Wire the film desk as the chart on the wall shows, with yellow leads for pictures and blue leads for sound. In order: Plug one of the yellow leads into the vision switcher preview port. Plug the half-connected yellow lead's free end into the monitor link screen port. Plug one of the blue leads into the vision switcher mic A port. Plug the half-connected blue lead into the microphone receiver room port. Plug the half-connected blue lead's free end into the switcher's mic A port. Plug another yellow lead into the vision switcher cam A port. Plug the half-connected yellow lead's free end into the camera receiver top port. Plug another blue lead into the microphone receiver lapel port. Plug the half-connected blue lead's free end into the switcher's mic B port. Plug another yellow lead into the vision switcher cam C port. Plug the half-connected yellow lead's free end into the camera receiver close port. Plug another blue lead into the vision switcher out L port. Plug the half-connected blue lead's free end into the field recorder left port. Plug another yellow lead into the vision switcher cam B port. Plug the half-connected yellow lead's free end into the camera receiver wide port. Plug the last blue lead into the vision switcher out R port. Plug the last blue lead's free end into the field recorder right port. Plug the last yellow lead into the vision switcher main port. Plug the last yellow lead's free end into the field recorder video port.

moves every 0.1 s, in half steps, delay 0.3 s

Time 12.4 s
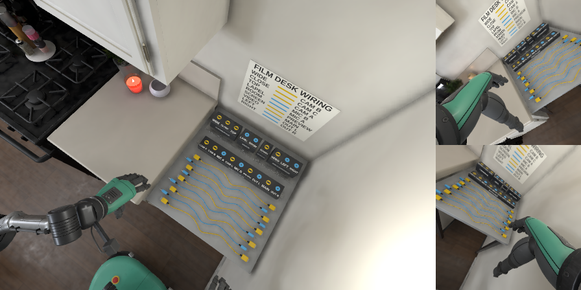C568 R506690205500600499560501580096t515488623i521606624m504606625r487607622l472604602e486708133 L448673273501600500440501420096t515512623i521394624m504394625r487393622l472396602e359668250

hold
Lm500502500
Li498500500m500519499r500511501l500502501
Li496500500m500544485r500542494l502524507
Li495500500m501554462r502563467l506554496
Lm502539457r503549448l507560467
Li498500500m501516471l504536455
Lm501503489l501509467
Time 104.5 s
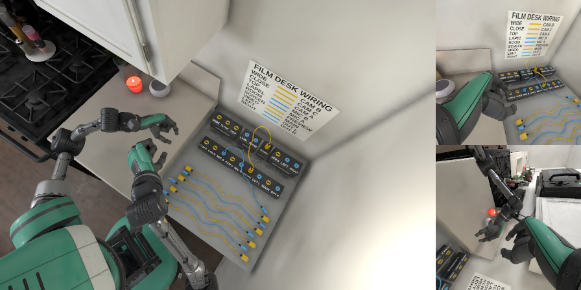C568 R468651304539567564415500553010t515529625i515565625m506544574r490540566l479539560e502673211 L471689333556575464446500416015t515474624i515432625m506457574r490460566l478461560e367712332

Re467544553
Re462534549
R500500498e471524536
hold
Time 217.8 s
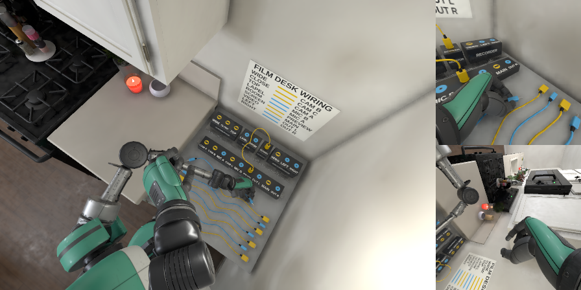C568 R489610284539567564415499552010t515529625i515565625m506544574r490540566l479539560e509643198 L556751285538574445417501445000t517464624i516444626m506456571r490460563l479461557e439689314

L498476500t502473488i506529485m500500497r500500497l500499498
L498480500t501481492i504522490m500500497l500499498
L500488500t500487496i503516494m500500497r499499497l500499498
Lt500486495m500500497
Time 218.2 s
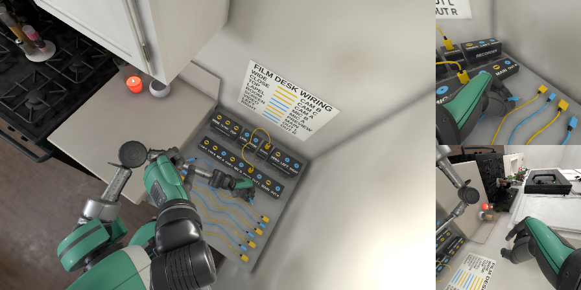C568 R490610284539567564415499552010t515529625i515565625m506544574r490540566l479539560e509643198 L556749285537575445417500445000t516464624i516444626m507456567r491460560l479461554e438688314

Lt501485495m500499498l500499499
Li502515494r500498499l500499499
L500496498
L500486502508504501500
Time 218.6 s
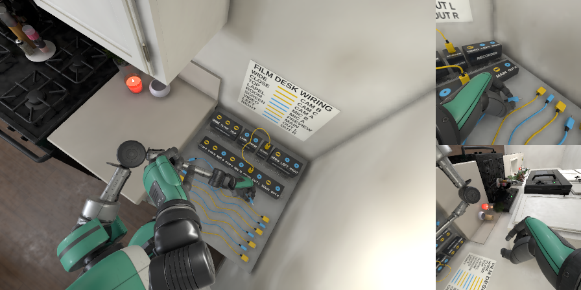C568 R489610284539567564415499552010t515529625i515565625m506544574r490540566l479539560e509643198 L556747285537575445417500445000t515465624i517444626m507456563r490459557l478460552e438687314

L501472506518508502500e503472492
L503456514528510504500
L504444520534512505500
L505436531536512505500
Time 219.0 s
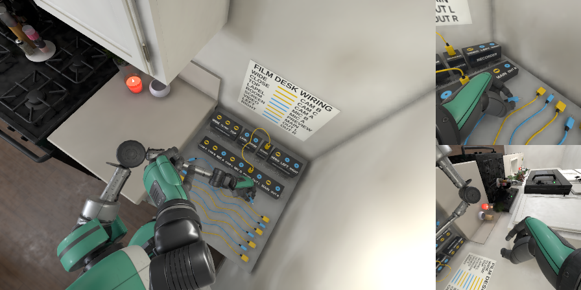C568 R490610284539567564415499552010t515529625i515565625m506544574r490540566l479539560e509643198 L556746285536576446416501445001t516465624i517444626m507455563r490458556l478459551e438686314

L507436539538514505500
L508440545538514505500
L510446549538514505500
L509450555538514505500t503485495e509478487
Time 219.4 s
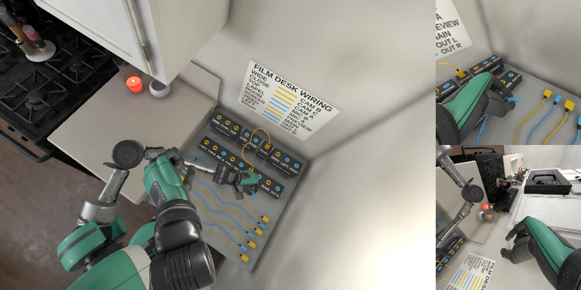C568 R489610284539567564415499552010t515529625i515565625m506544574r490540566l479539560e509643198 L556734292529589464411510455001t516465624i517444626m507455563r490457556l478459551e438679311

L509454559538512505500
L509460561538512503500t503483494i502517493
L509466563538514505500t503480493i503520492
L510472567538514505500t503477491i505523490
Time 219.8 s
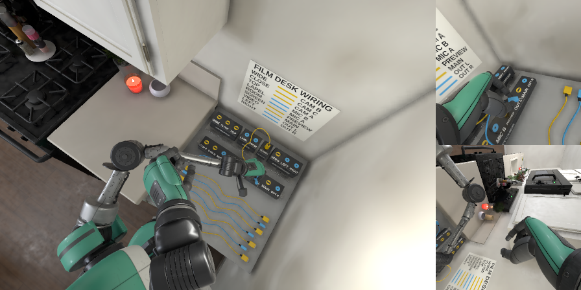C568 R490610284539567564415499552010t515529625i515565625m506544574r490540566l479539560e509643198 L558723304522597488407517468001t516465624i517444626m507455563r490457556l478459551e439675309

L510476567538514505500t503474489i505525488
L508482569538512505500t503471487i506528485
L508488569538512503500t503469485i507531483
L510496571538514503500e517506493
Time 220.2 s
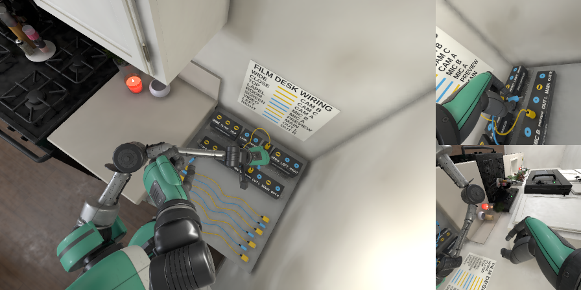C568 R490610284539567564415499552010t515529625i515565625m506544574r490540566l479539560e509643198 L560716318518598512404520483000t517465624i516444626m507455563r490457556l478459551e442673307

L510504571538514505500
L509512565538514505500
L507520559538514505500
L504528547538514503500
